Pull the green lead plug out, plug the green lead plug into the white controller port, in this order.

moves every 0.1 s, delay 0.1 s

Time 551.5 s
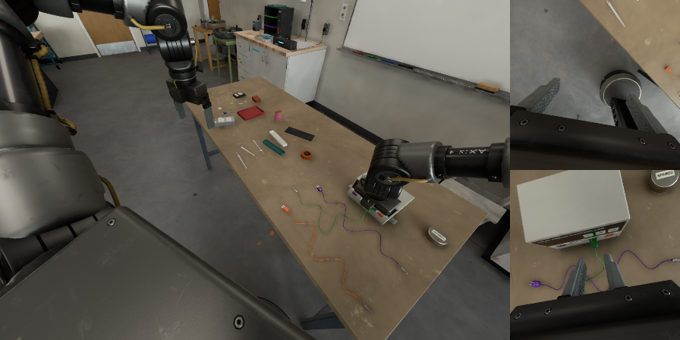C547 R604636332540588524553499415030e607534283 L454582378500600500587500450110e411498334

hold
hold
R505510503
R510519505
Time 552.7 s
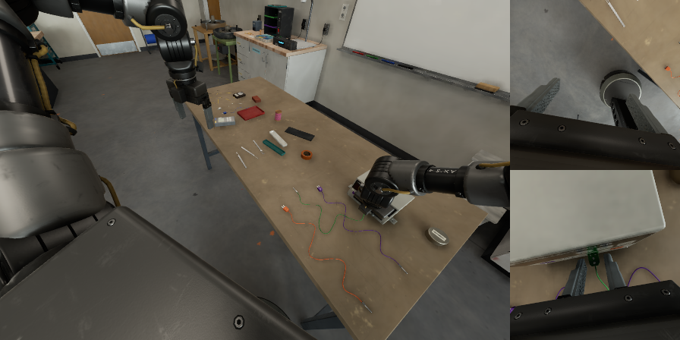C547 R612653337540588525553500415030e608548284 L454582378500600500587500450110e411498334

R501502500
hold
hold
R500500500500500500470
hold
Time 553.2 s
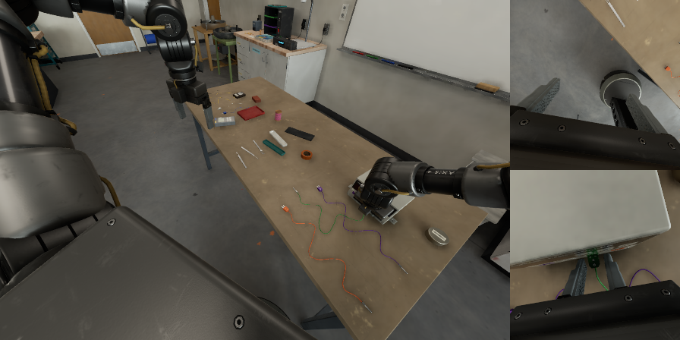C547 R613654338540588525553500415030e608549284 L454582378500600500587500450110e411498334

hold
hold
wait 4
R498500498
R496500497
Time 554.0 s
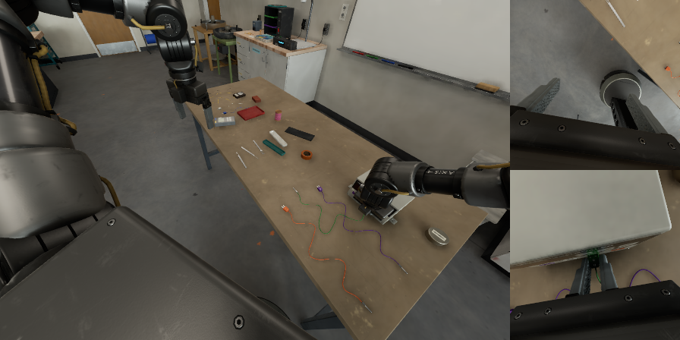C547 R613654338540588525553500415015e608549284 L454582378500600500587500450110e411498334

R493500496
R491499494
R489499493499500501500
R490499494
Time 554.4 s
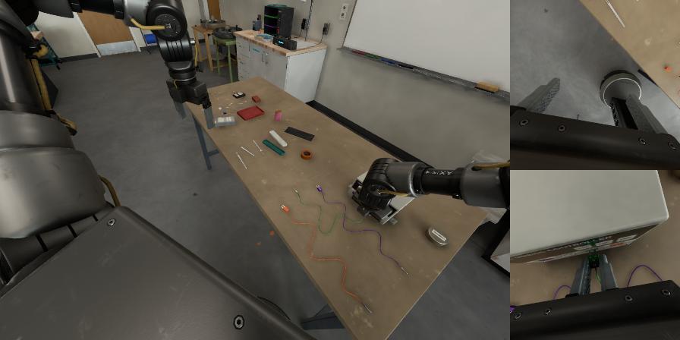C547 R610654336540588525553500415015e607549284 L454582378500600500587500450110e411498334

R490500499
R489501504
R488501511
R488500516
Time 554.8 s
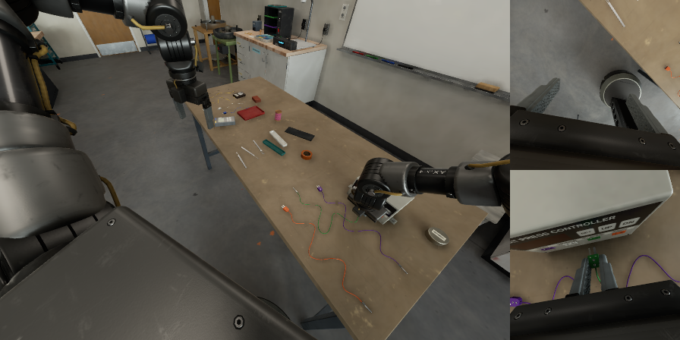C547 R606654337540588524553500415015e605549286 L454582378500600500587500450110e411498334

R491499516
R496499513
R501499509
R504500505
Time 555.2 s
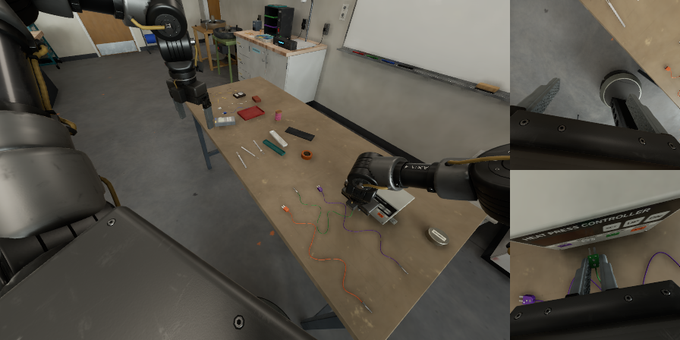C547 R603654343540588524553500415015e600551288 L454582378500600500587500450110e411498334

hold
R502500500
hold
hold
hold
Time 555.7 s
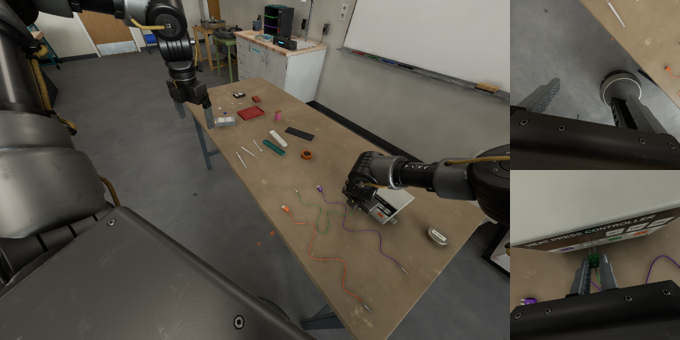C547 R604654344540588525553500415015e600551288 L454582378500600500587500450110e411498334

R501500501
R502500502
R502500502
R503500502
R504500502
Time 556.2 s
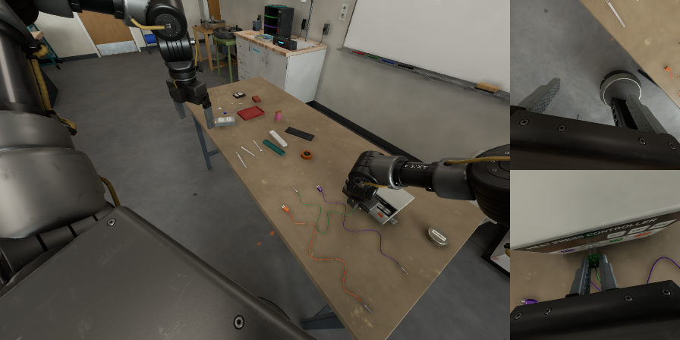C547 R605654344540588525553500415015e600551288 L454582378500600500587500450110e411498334

R504500502
R505500503
R507500504
R508500505
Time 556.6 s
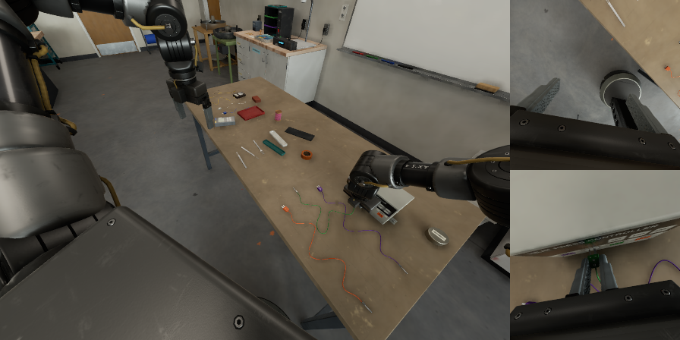C547 R606654345540589524553500415015e600552288 L454582378500600500587500450110e411498335

R509500506
R509500506
R510500506
hold
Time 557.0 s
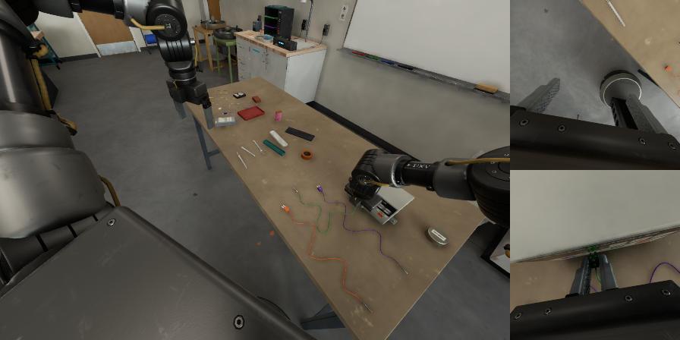C547 R608654346539589524553500415015e601552289 L454582378500600500587500450110e412498335

hold
R504500503
R502500501
R500500500
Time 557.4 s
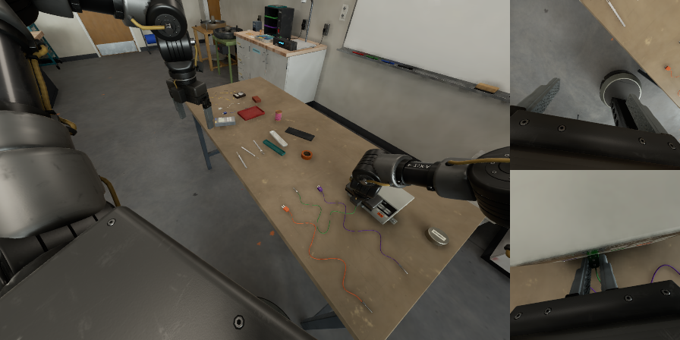C547 R608654346539589524553500415015e601552288 L454582378500600500587500450110e411498335

R499500499
hold
hold
hold
hold
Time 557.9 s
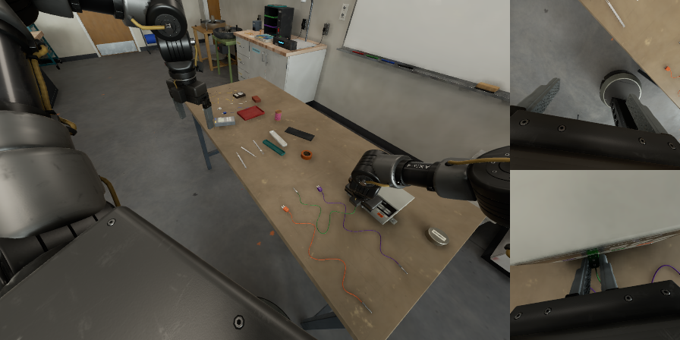C547 R608654346540588525553500415015e600552288 L454582378500600500587500450110e411498334

R499500500500500500515
R500500500
hold
R501498500
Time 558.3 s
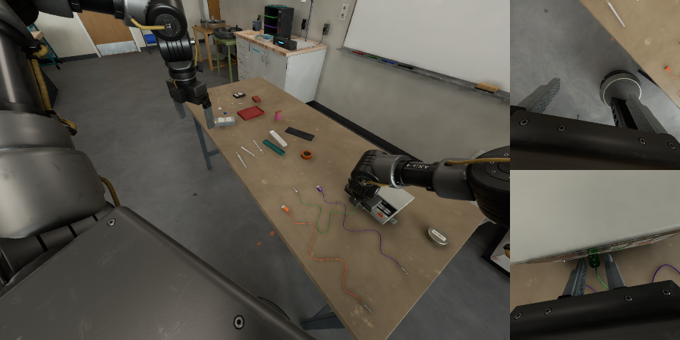C547 R607654346540588525553500415030e600552288 L454582378500600500587500450110e411498334

R498494499
R495489497
R492483495
R489478493500500500540
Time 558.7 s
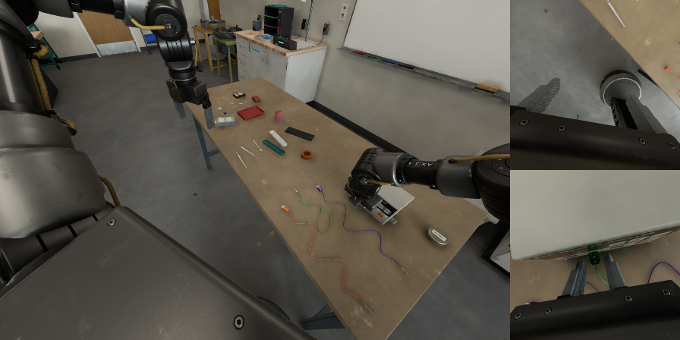C547 R606651345540588525553500415030e600550288 L454582378500600500587500450110e411498334

R486475491500500500540
R484473489500500500540
R483473489500500500540
R485477490499500500540
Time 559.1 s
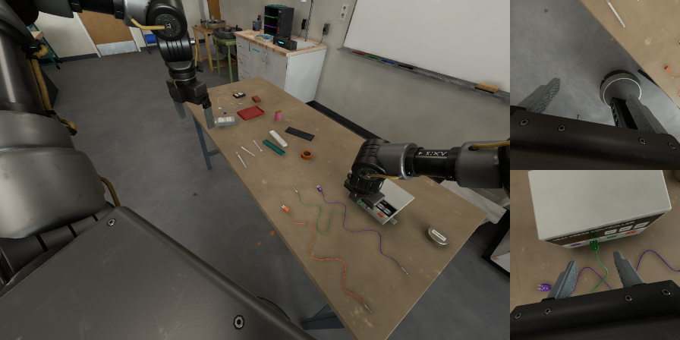C547 R600641341540588525553500415067e601541287 L454582378500600500587500450110e411498334

R488484493499500500538
R492489495
R496495497
R499498499
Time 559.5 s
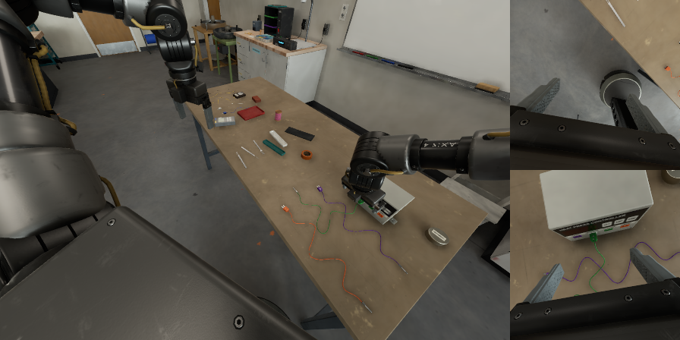C547 R596634338540588525553500415110e600535287 L454582378500600500587500450110e411498334

hold
hold
hold
hold
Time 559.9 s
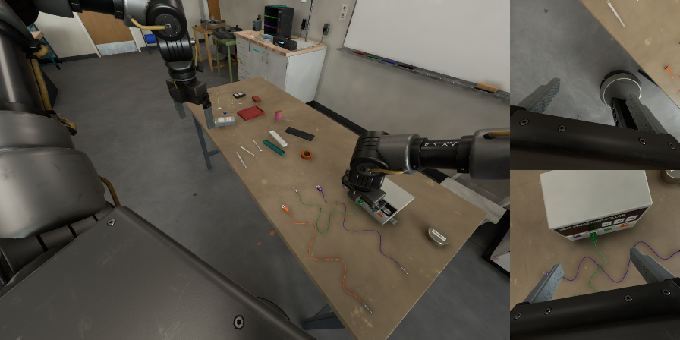C547 R596634338540588525553500415110e599535287 L454582378500600500587500450110e411498334

hold
hold
hold
hold
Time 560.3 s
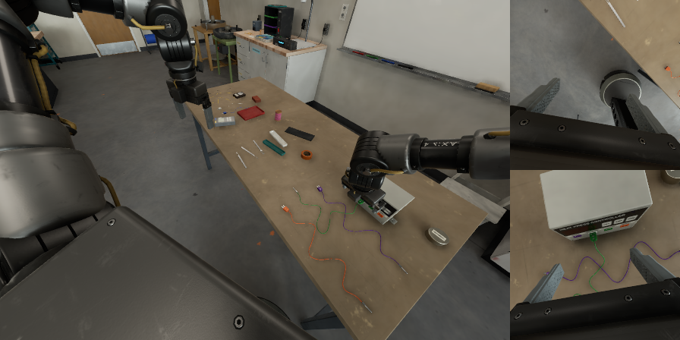C547 R596634338540588525553500415110e599535287 L454582378500600500587500450110e411498334

done
